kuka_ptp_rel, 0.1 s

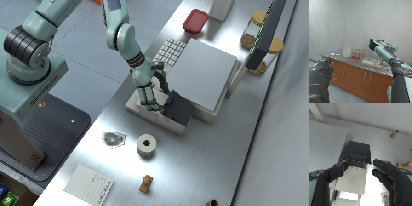R joints 0 61 -124 130 75 72 0, 151 -742 161, 0 -59 -81, -99 -11 8, 67, tips 0 -46 177, 15 44 178, -15 44 178. L joints 7 -13 -7 133 45 86 -48, 411 114 423, 31 -95 -9, -93 -32 18, 152, tips 0 92 177, 15 -91 178, -15 -91 178. Torso joints 538. Camera -334 -889 948, 49 17 -85, 45 -89 8

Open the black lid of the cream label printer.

R: PTP_REL {A1 0.93, A2 -0.38, A3 0.65, A4 -0.84, A5 0.28, A6 -0.10, A7 -0.04}
R: GRIP(74.4)
